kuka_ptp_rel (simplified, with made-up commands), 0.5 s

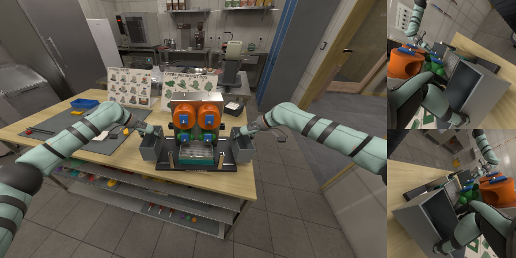R joints 74 61 -62 80 127 -63 -55, 611 -210 128, 36 -2 -93, 1 100 -2, 44, tips 13 1 105, 13 78 107, 6 38 52. L joints 63 56 -41 78 121 -78 -50, 609 221 127, 34 0 -94, 0 100 0, 44, tips 13 -1 104, 13 -76 105, 5 -38 52. Torso joints 233. Base. Camera 159 3 549, 78 3 -63, 3 -100 0

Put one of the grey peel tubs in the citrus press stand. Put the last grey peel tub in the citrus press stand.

R: PTP_REL {A1 -0.44, A2 -2.62, A3 0.20, A4 -4.41, A5 0.39, A6 -0.47, A7 -2.64}
R: GRIP(29.5)
L: PTP_REL {A1 0.36, A2 -2.38, A3 -0.16, A4 -4.33, A5 -0.38, A6 0.03, A7 -2.95}
L: GRIP(28.5)
